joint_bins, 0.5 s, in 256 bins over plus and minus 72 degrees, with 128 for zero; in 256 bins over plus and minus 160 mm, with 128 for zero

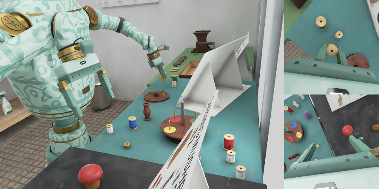R joints 44 69 -27 137 113 -129 -66, 397 -332 237, 34 -9 -94, -26 -97 0, 110. L joints 25 80 -44 122 69 -80 -83, 395 418 69, 31 16 -94, 44 -90 -1, 31. Torso joints 339. Base. Camera 709 -816 472, -32 87 -37, 95 31 -9

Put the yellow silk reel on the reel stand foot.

128 128 128 128 128 128 128 255 149 97 122 134 140 85 137 65 128 128 128 128
